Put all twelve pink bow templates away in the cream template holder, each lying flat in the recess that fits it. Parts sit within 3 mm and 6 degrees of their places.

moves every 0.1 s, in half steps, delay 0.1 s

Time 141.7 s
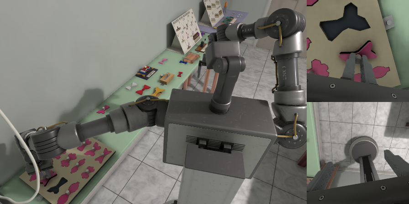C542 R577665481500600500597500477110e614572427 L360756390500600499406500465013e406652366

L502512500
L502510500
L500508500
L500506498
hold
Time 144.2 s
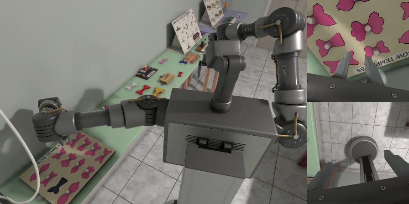C542 R577665481500600500597500477110e614571428 L378741438498600503407499464032e400647385

L538500602502500500500e488514575
L538500602e492518579
L536498602504500502500
L536498602
L538500602
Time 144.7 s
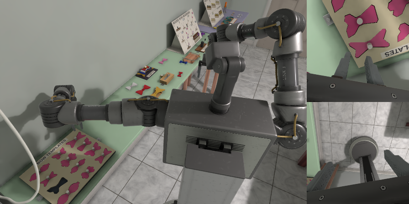C542 R577665481500600500597500477110e614572427 L387741463498600505407500464032e399649401

L538500602502500500500
L538500604
L538498602504498502500
L538498600
L538500600
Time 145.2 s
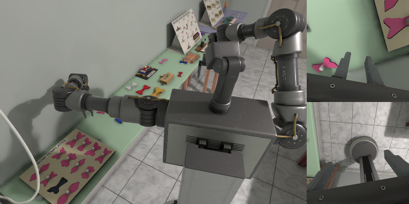C542 R577665481500600500597500477110e614572427 L397741489497600507407500464032e402650426

L538500602e538502598
L538504604e546500600
Re500500500 L536508604502500502500
L531522590
L526540571
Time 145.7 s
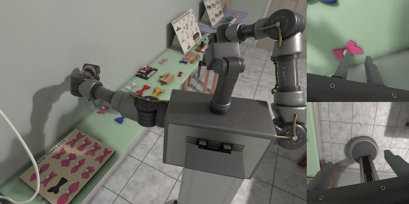C542 R577665481500600500597500477110e614572427 L408742516497600508407500464032e413651452

L516550543
L507544522
L500530504
hold
hold
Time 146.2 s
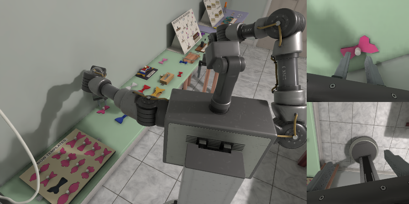C542 R577665481500600500597500477110e614572427 L411753524496600508407499464032e423657464

L502498500
hold
hold
L500508500
L500518502
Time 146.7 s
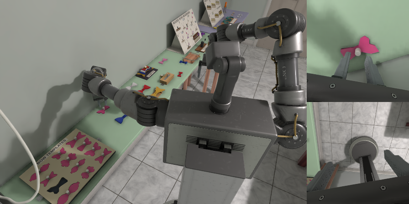C542 R577665481500600500597500477110e614572427 L411753524496600508407500464032e423657464

L500526502
L500532500
L500528500
L500520500
L500508500
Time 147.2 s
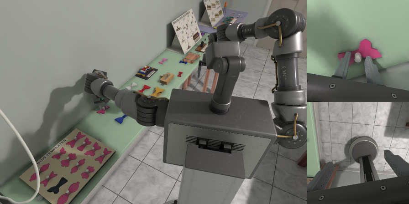C542 R577665481500600500597500477110e614572427 L411760525496600508407500464032e425661466

hold
hold
L502500498500500500468
hold
L500502500
hold
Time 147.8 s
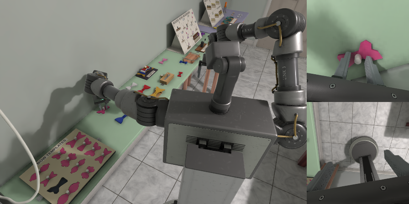C542 R577665481500600500597500477110e614572427 L411761525496600508407500464023e425662466

hold
hold
hold
hold
L500484500
L500464500
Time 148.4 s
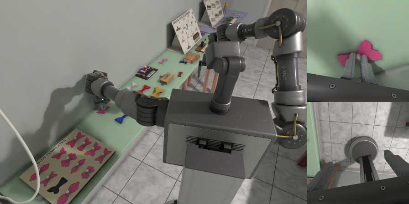C542 R577665481500600500597500477110e614572427 L411760525496600508407500464013e425661466

L500438494
L497418482
L492416458
L486430435
L479454411500502500500
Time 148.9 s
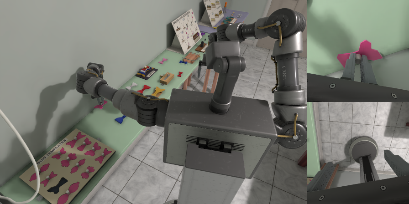C542 R577665481500600500597500477110e614572427 L409743519496600508407499464013e418653459

L476478397
L476492391
L478498391
L478500391498502498500
L478500391
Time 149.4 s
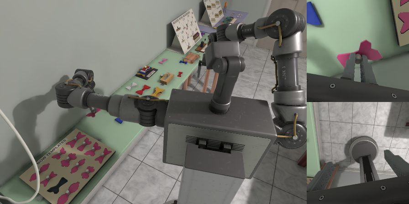C542 R577665481500600500597500477110e614572427 L403738492496600508406499465013e404650432

L476500391
Re500500502 L476500389e488502389
L476500387500502500500
L478500389e500486394
L476500387e508478397
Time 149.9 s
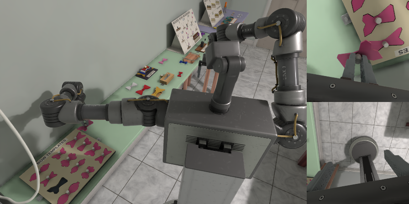C542 R577665481500600500597500477110e614572427 L396738463497600508406499466013e399650403

L476498389
L476500391500502500500
L476500389
L476500389e529490406
L476498391e533492410
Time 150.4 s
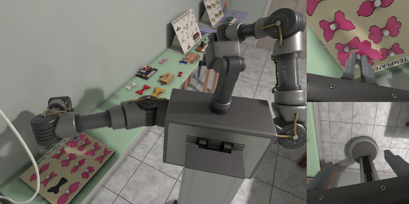C542 R577665481500600500597500477110e614572427 L388738431497600508406500467013e404644372

L478500389e537490414
L478500389498502500500e538484422
L476498391e538486430
L474500389
L476506389
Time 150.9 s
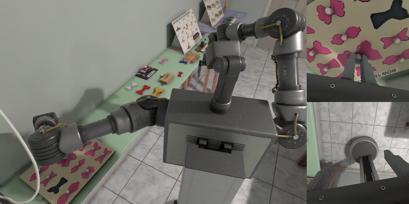C542 R577665481500600500597500477110e614572428 L381738402497600508405500468013e413641351

L478510395500502500500e530470462
L481526407e519468479
L484538427e506480496
L490542459e494496508
L495538482e492506508
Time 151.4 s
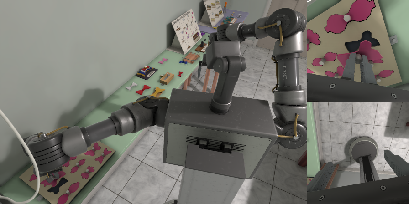C542 R577665481500600500597500477110e614572427 L376745381497600508405500469013e417637346

L500522496e494508506
hold
hold
L500498500
L500502500
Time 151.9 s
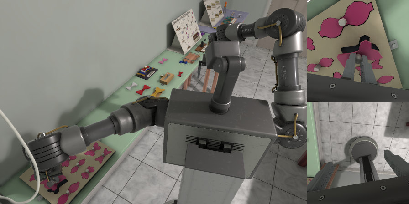C542 R577665481500600500597500477110e614572427 L376749380497600508405500469013e416638348

L500520500
L498536500
L500538500
L500526500
L502516498
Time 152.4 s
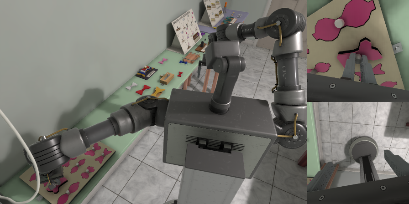C542 R577665481500600500597500477110e614572427 L376756380497600508405500469013e415644349

L502510500
L502510500
L500510500
hold
hold
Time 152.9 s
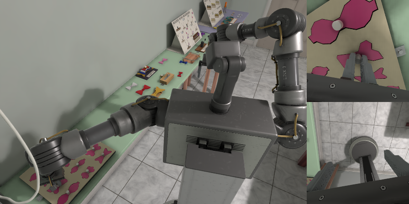C542 R577665481500600500597500477110e614572427 L376758380497600508405500469013e415646349

hold
hold
L502500500500500500519
hold
L500500500
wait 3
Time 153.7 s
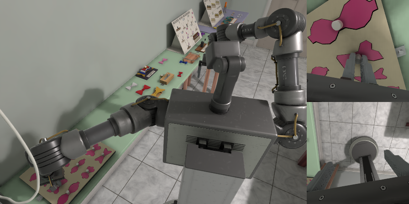C542 R577665481500600500597500477110e614572427 L376758380497600508405500469020e415646349

hold
hold
L500492500
L500478500
L500454500
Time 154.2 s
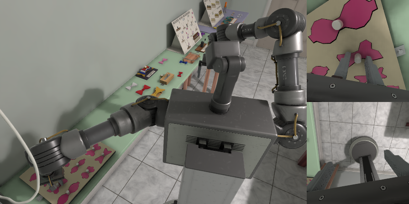C542 R577665481500600500597500477110e614572427 L376757380497600508405500469032e415644349

L500430498498500500500
L506412500496500498540
L514400501494500498540e511404513
L526404507494500496540e515398517
L541412510496500496540e519394525
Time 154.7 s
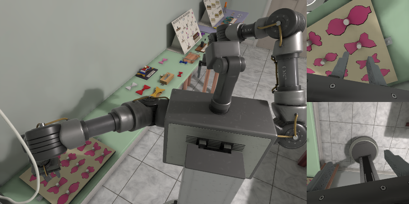C542 R577665481500600500597500477110e614572427 L377736380497600504405499469046e417629349

L555432513496500496540e522398531
L569454516496500498540e518410539
L567474516496500498533e514432537
L553488511e508452534
L530498506500500498500e501474524
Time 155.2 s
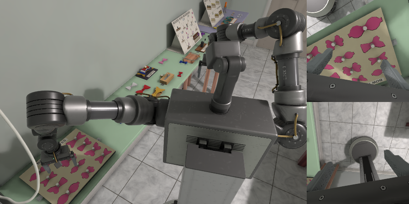C542 R577665481500600500597500477110e614572427 L393723384499600500405499469110e422604358

L512500501
hold
L500500500
hold
hold
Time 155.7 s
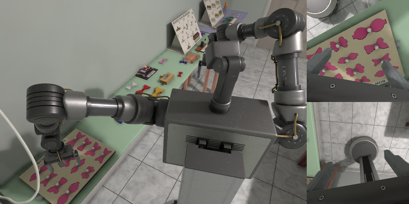C542 R577665481500600500597500477110e614572427 L395723384500600500405500469110e422601361

hold
hold
hold
hold
hold
hold
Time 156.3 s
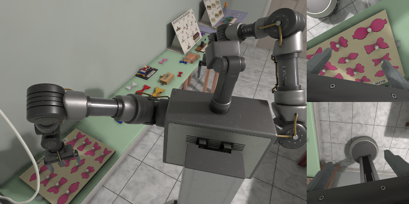C542 R577665481500600500597500477110e614572427 L395723384500600500405500469110e422601361

hold
hold
hold
hold
hold
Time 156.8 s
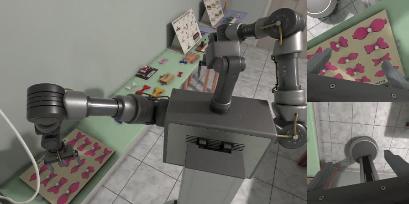C542 R577665481500600500597500477110e614572427 L395723384500600500405500469110e422601361

done
